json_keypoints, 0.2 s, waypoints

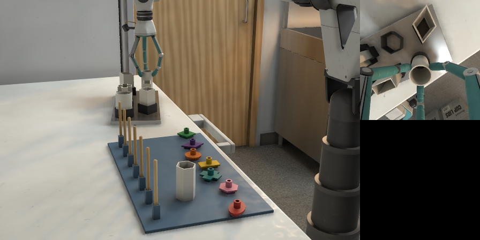R 394 -684 973, -1 1 -100, -95 -32 1, 39, tips 0 -26 199, 23 14 200, -22 14 199. Base. Camera 903 1022 1425, -33 -88 -34, -94 35 0
{"arm": {"points": [395.9, -685.7, 1092.6, 422.4, -674.6, 972.4, 366.1, -693.8, 972.9], "thumb": [0.0, -25.6, 199.0], "index": [23.1, 13.7, 199.6], "middle": [-22.1, 13.7, 199.4]}, "base": [0.0, 0.0, 0.000]}

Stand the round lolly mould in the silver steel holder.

{"arm": {"points": [396.4, -685.9, 1072.8, 416.2, -677.2, 952.7, 373.6, -691.6, 953.1], "thumb": [0.0, -19.9, 197.4], "index": [14.2, 9.0, 197.5], "middle": [-12.7, 8.3, 197.0]}, "base": [0.0, 0.1, 0.000]}
